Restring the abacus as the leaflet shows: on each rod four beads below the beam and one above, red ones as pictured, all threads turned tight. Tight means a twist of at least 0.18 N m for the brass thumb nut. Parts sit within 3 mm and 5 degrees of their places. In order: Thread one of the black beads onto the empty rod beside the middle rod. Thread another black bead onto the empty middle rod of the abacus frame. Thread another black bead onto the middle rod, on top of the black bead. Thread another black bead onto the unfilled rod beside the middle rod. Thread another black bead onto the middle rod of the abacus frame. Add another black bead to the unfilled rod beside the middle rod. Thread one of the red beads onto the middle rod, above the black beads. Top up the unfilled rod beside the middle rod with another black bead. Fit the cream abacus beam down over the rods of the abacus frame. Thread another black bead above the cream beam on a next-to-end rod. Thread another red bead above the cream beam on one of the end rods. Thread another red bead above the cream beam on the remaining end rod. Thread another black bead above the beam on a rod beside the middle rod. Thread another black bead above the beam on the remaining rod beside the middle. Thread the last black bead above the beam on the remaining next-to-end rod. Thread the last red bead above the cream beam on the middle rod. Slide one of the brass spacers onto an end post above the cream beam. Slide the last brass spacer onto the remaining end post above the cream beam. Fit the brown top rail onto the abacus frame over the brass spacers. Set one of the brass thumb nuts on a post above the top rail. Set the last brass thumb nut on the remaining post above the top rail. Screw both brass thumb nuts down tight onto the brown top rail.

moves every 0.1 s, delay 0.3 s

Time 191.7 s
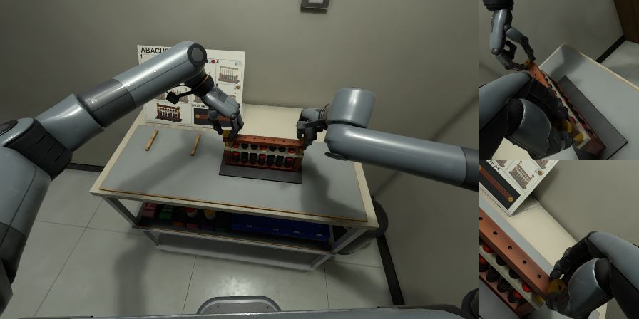C552 R549615358500600500494500600017t517530623i525563625m506564625r487542557e620559274 L491615366500600501404500527016t517469624i525436624m506435625r487458557e416566304

R501500502499541499500 L501499500500541501500
R501499502499531499500 L501499500500531501500
R501499501499520499500 L502499500499520502500
R501499500500510499500 L501499499500510502500
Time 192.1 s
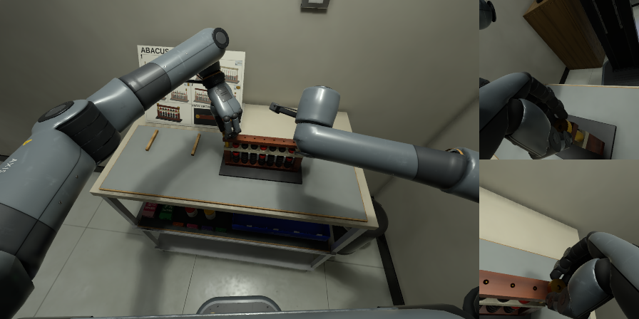C552 R549615358499600501560500580017t517530623i525563625m506564625r487542557e612569285 L491615366501600501444500583016t517468623i525436624m506435625r487458557e437562311

L501499499
hold
R501500501499500500500 Lt498490497i500504499m500507497r500499499
hold
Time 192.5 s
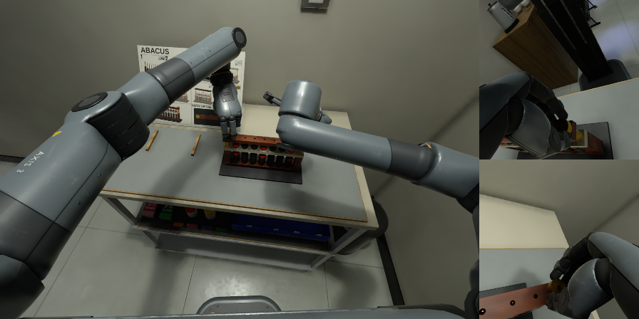C552 R549615358500600501578500563017t516530623i525563625m506564625r487542557e605573291 L491615366501600500466500594016t517469623i525436624m506435625r487458557e450559312

R501499500t501513497i500495498m500495498r500501499 Lt499491498m500505498
R501499500500499500500t501505499i500498499m500498499r500501500 Lt500496499i500501500m500502499
R501499500500497500500t500499500i500501500m500501500r500499500 L501498500500498500500t501500500i500499500m500499500r500501501
R500498500500492500500t500499500i500501500r500499501 L501497500500491500500t501501500i500499500m500499500
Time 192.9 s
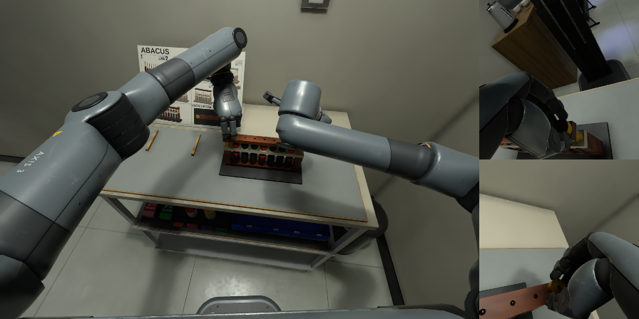C552 R549615359500600500578500562017t516530623i525563625m506564625r487542557e604573291 L491615366500600500466500594017t516469624i525436624m506435625r486457556e450559312

R500497500500485500500t500499500i500502500m500502500 L501497499500483500500t500501500i500498500m500498500e477503501
R499498499500473500500t500499500i500503500m500502500 L500498499500471500500t500502500i500498500m500498500
R499499498500462500500t500497499i500504500m500504499e527479476 L499499499500460499500t500504500i500496500m500496500
R500499498500456500500t500496499m500504500 L499499499500455499500i500497500e443511487
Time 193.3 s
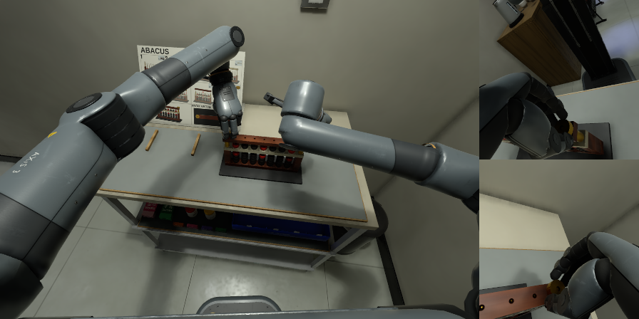C552 R549615359500600500572500569021t516527624i525564624m506565625r487542557e605572290 L491615366500600500458500591021t517471624i525434624m506434625r487458557e448559312

R500499497500455500500t500497500i500502500 L499499499500454499500i500499500
R500499497500455500500t500499500i500502500r500499504 L499500499500453499500t500502500r500501504
R501500498500455500500r500499505 L500501499500452499500r500502506
R500500499500455501500r500499506 L500500499501453499500r500502506e460499479
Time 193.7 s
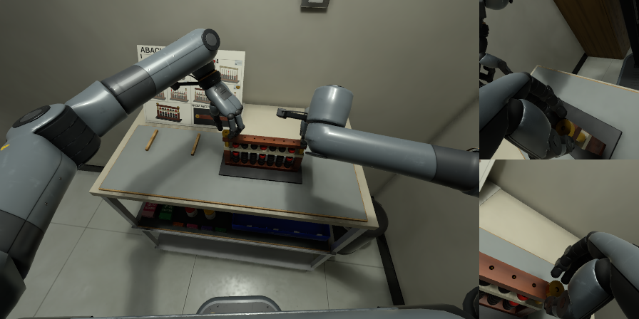C552 R549614358500600500524500597028t516524623i525568624m506569624r487542557e615565281 L491614366499600500415499553028t517475624i526431624m506430625r487458557e428563309

R501500499500455501500r500500505 L500501500501453499500i500499501m500501500r500501506
R502500499500458500500r500500504 L500501500501455499500r500500504
R502499500500459500500 L501500499501457499500i500499500
R502499501499460500500 L501500499501457499500
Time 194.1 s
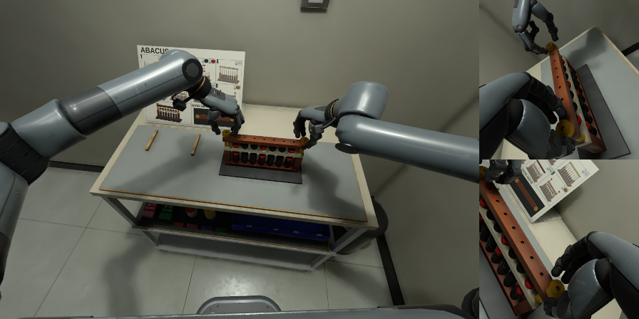C552 R549615358501600500458501591030t516523623i526569624m506570625r487540563e622555272 L491614366499600500401499485029t517476624i525431624m506430625r487460563e409564300

R500499501499459500500 L501500500501456499500
R499500500499457501500 L501501501501455499500
R500500499499455501500 L502500501501454500500
R500500499499455500500 L501501501501454501500
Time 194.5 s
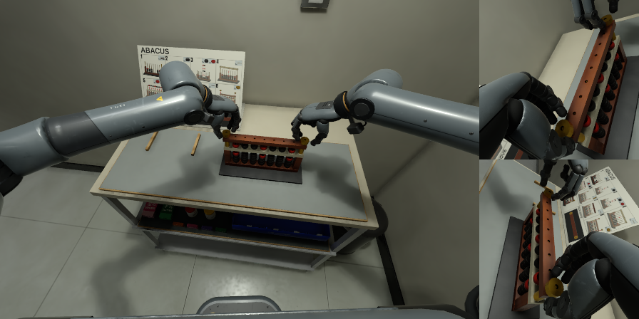C552 R550614358501600500414501550030t516524623i526569624m506570625r487541566e621551274 L491614365500600499431499428029t517476624i526430625m506431625r487460566e401565295

R500500500499455500500 L501501501501453501500
R500500500499455499500e471509533 L501501501500453500500e534510516
R499500500499455499500 L500500501500453500500
R499501500499461499500 L500500501500460501500
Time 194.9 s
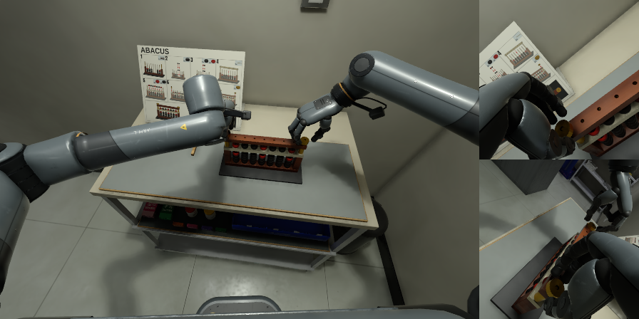C552 R550614357500600501401500486030t516524623i526569624m506570625r487541566e615557284 L492614365500600500492500400029t517476624i526430625m506431625r487460566e407572297

R500503500499473499500 L500502500500472502500
R500502499499484499500 L500502500500484502500
hold
hold
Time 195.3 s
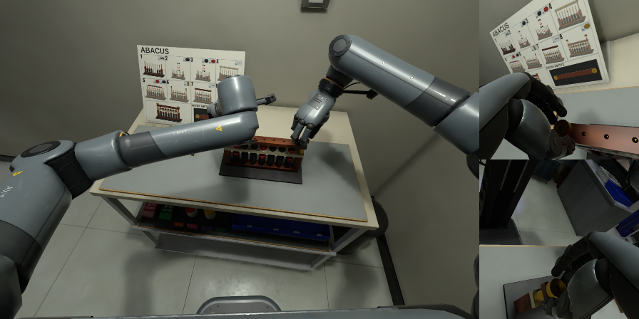C552 R550615358500600501426500433030t516524623i526569624m506570625r487541566e603560296 L492615365501600500552499414029t517476624i526430625m506431625r487460566e422576302

L500500500500500500500
Rm500499500 L500500500t500498500m500501500
Rt500504500i500496500m500495500 Lt500494500i500505500m500506500
R499500500500501500500 L500500500500501500500
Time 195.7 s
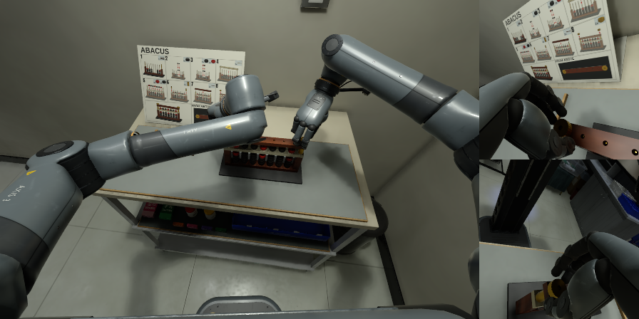C552 R550615358500600500432500426030t516524623i526569624m506570625r487541566e600561299 L492615366500600500560500420029t517476624i526430625m506431625r487460566e426577304

Ri500496500m500495500 Lt500494500i500505500m500506500
R500500500500501500500t500503500i500496500m500499499 L500500500500501500500t500499500i500505500m500501500
R501500500500503500500t500503500i500496500 L500500500500503500500i500503500m500500499
R501500500500505500500i500496500 L500500499500505500500t500492498i500503499m500505498
R500500499500509500500t501501500i500499500m500498500 L500500499500509500500t501486496i500504498m500507497r500500497
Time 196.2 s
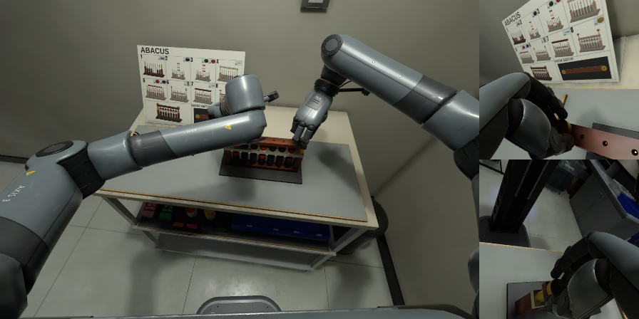C552 R550615358500600500432500427022t517527623i525566624m506566625r487541566e600561299 L492615366500600500559500419020t517472624i525435625m506435625r487460566e426577304

R500500499500515501500t501507499i500496499m500495499r500500498e511496492 L500500499500515500500i500505498
R500500500500524501500t502512497i500494498m500493498r500500497 L500499499500524500500m500507498r500500497e477492494
R499500500500534500500t502510497i500495498m500495498 L499499500500534500500r500500497
R499500499500540500500t502511497i500494498m500495498r500500497 L499499500500540500500t500488497i500506499r500500497
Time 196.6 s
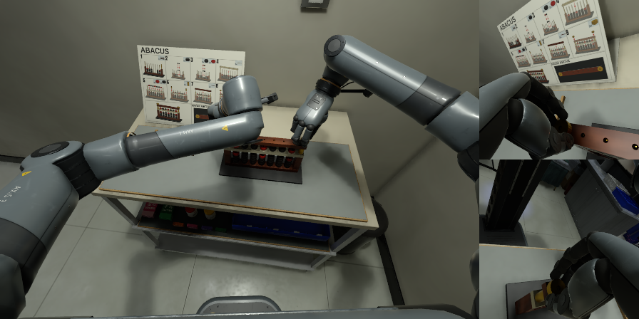C552 R550615357500600500426500433020t516528623i525563625m506566624r487541566e601561298 L492615366500600500552500415018t517470624i525436625m506436625r487460566e424577303

R499500499501542501500t501509497i500495498r500500497 L499499500500542500500t500486496i499507498m500507497r500500497e468488487
R500500500501542501500t501511497 L499500500500542500500t500484495m500508497r500500497
R500499500500541501500t501512496i500494498m500494498r500500497 L499500500500541500500t500483495
R500499500500541501500e517482474 L499499500500541500500r500499498
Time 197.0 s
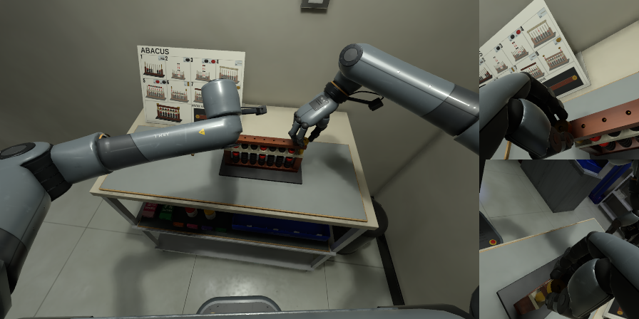C552 R550616357501600499404501474017t517530623i525563624m506564624r487541563e610559289 L492615365500600500508500400017t518470624i525436624m506436625r487460561e412574299

R500500501501541500500r500501497 L499499500500541499500t500484495
R499500501501541500500 L499499500499542499500
R499499500501540501500 L499500501499541500500r500499499
R499499501501540501500t501512497r500501499 L499500502499540500500
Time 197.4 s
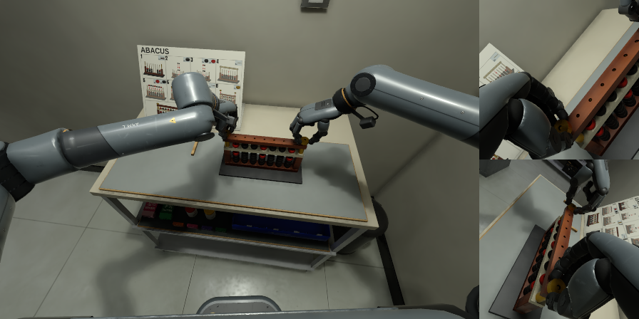C552 R549615357501600499404501528017t517530623i525563624m506564624r487541560e619553277 L492615365499600500455500410017t518470624i525436624m506437625r487460559e403568295

R499500501500541501500 L499499501500541500500
R499500501500541501500 L499499501500542500500
R499500501500541500500 L499499501499542500500
R500500502500542500500 L500499501499542500500
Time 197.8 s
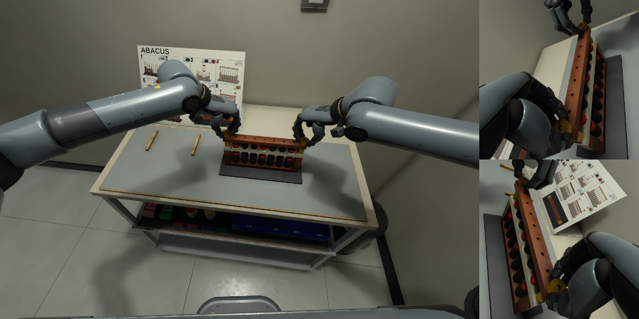C552 R549616358501600500443501582017t516530623i525563624m506564624r487542557e622551272 L491615365499600500409499459017t518469624i525436624m506437625r487458557e403562297

R500500502500542500500e484521523 L500499501499542500500
R500500502500542500500 L500499501499542501500
R500500502500542499500 L501499501499542501500
R501500501500543499500e472519530 L501499501499542501500
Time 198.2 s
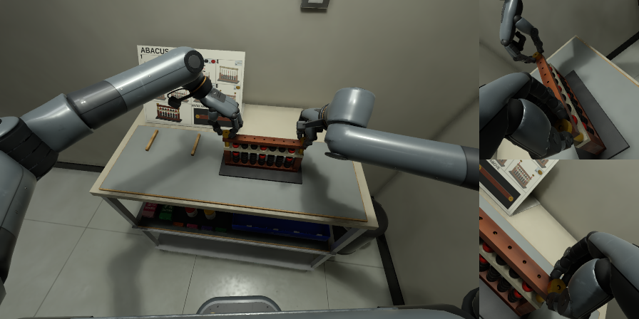C552 R549616358499600499502501600017t516530623i525563624m506564624r486542557e620560276 L491615365500600501402500521017t518469623i525436624m506436625r487458557e414564303

R501500501499543499500 L501499501500542501500
R501499501499536500500e474512523 L501499500500536501500
R501499501499524499500e483500517 L501499500500525501500
R501500500499513499500 L501499499500514501500t499485496i499508498r500499499
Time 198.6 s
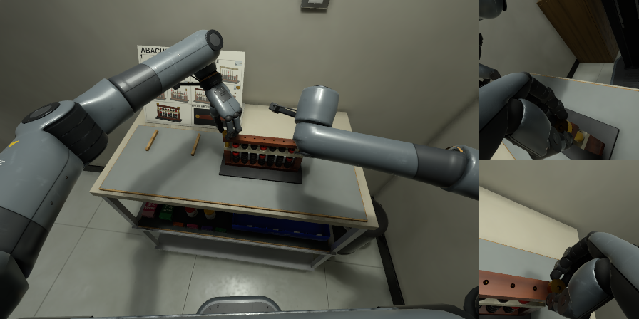C552 R549616358499600501560500580017t516530623i525563624m506564624r486542557e610568287 L491615366501600500433500574017t518469623i525436624m506436625r487458557e434561311

Re497494505
R500499500
R500499500500501500500t503508498i500497499m500496498r500501499
R501500500500501500500
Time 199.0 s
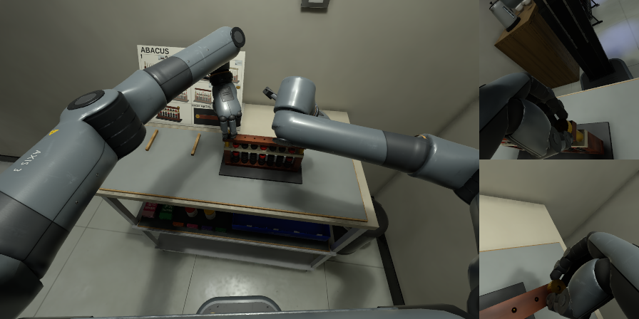C552 R549615359500600500586500551017t516529623i525562624m506564624r486542557e603571294 L491615366501600500466500594017t518469624i525436624m506436625r487458557e449558312

hold
R500499500500499500500t501505499i500498500m500498500 Lt499492498i500504499m500504499
R500499500500498500500t499500500i500499500m500500501r500499501e502495500 L501499500500499500500t500499500i500499500m500500501
R500498500500494500500t499499500i500501500m500501500e504489500 L501498500500494500500t500501500m500499500
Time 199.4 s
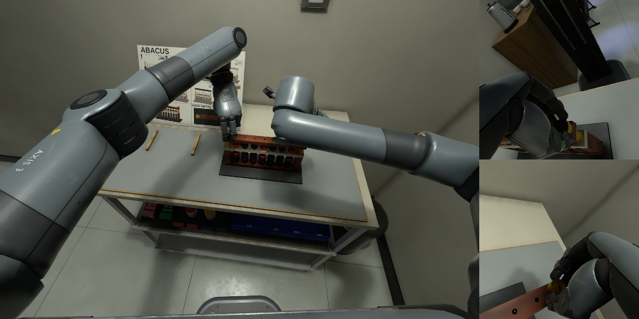C552 R549615359500600500587500550018t516529623i525562624m506564624r486543556e602569294 L491615366500600500466500594017t517470624i525436624m506436625r486457556e450558312

R500497500500488500500t500499500i500502500m500502500e509486496 L500497500500487500500t500501500i500499500m500498500
R500497499500477500500t500499500i500503500m500503500 L499497500500476500500t500502500i500498500m500498499
R500499498500465500500t500498500i500503500m500503500 L499498499500463500500t500502500i500498500m500497500e449506494
R499500498500457500500t500497500 L499499498500454500500t500505500i500495500m500496500r500501504
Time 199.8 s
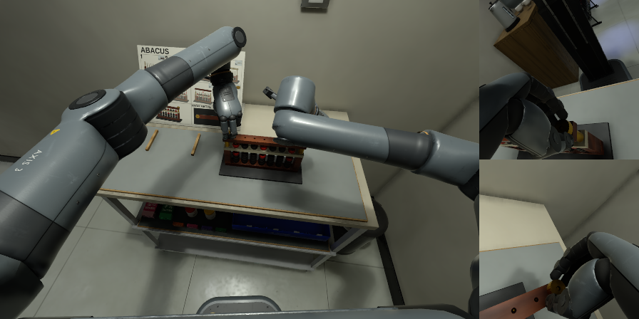C552 R549615359500600500584500554020t516528623i525563624m506565625r486543557e603567294 L491615366500600500463500593020t517471624i525434625m506435626r486457556e448558312

R499499498500453500500 L499500498500451499500i500497500m500497500r500503506
R500499498500453500500t500499500i500501500 L499500499500451498500i500499500r500503507
R501499498500453500500i500502500r500499504 L499500499500451499500t500500499r500501506e451502478
R501500498500453500500t501500500i500502500m500501500r500499505 L500500499500451499500r500500504
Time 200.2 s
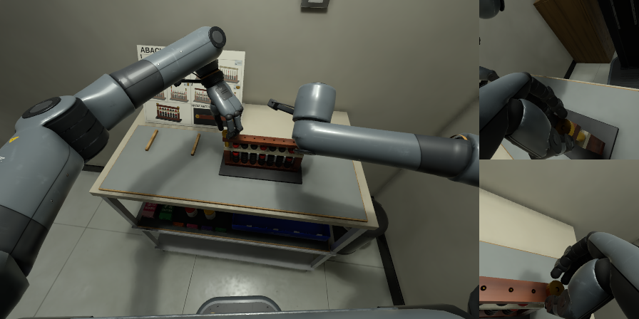C552 R549615358500600500558500582025t516526623i525566624m506568625r486542557e613561286 L491614366499600500429499570024t517473624i525432625m506433625r486457556e429560309

R501500498500454501500i500502500r500499505 L501500499501452499500r500500503
R501499499500457501500r500499505 L501501499501455499500
R501499500501459501500r500499505 L501501499501457499500r500500501e483502487
R501500501500461501500 L501500500501459499500
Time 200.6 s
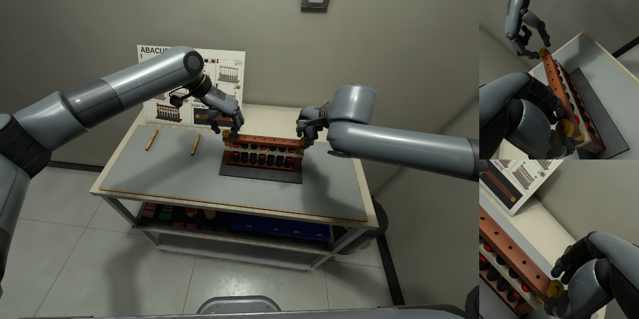C552 R549614358501600499482501598028t516524623i525568624m506569625r487541560e621552274 L491614366499600499400499495029t517476624i526431625m506431625r487460565e409562301

R502500501500462500500 L501500500501459499500
R501499501500461500500 L501501500501459499500
R500500500499459500500 L501501500501457500500
R500500499499455500500 L501501501500454500500
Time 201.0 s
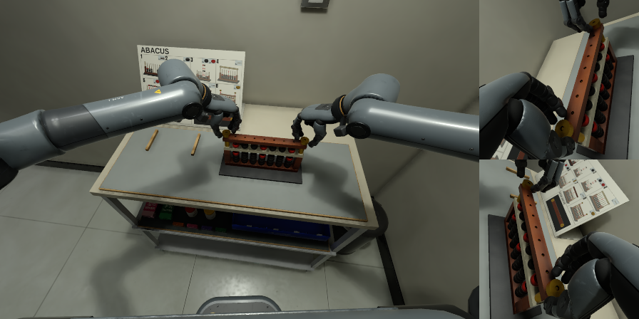C552 R549615357501600500429501570029t517524623i526569624m506570625r487540566e622546273 L491614365500600499423499436029t517476623i526431625m506431625r487460567e401562296

R500500500499453500500 L501501501500452500500
R500500500499453500500e476514532 L500501501501451501500
R500500500499454499500 L500500501501451501500
R500500500499454499500 L501500501500451501500e544510516
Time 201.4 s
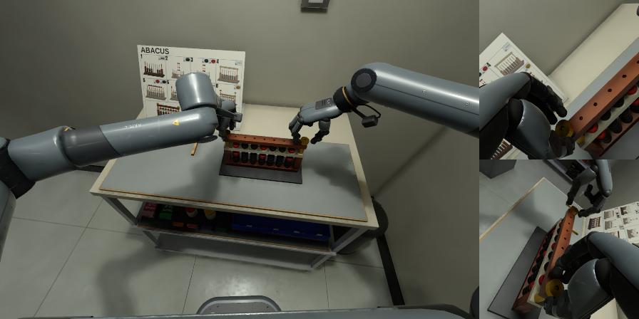C552 R550615357500600500401500515029t517524623i526569624m506570625r487540566e617551281 L492614365501600499477499403029t517476623i526431625m506431625r487460567e405569297

R500501500499461499500e472503527 L501501500500459501500
R500503500499472499500 L500502500500471501500
R500502500500484499500 L499502500500484501500
R500501499 L500501499500494501500
